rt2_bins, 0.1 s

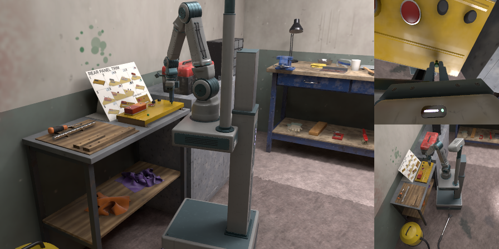R 317 -185 923, 0 1 -100, 14 -99 -1, 10. Base. Camera -361 1606 1433, 29 -90 -33, -95 -31 0

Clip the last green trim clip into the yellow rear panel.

0 128 128 124 128 128 128 255 128 128 128
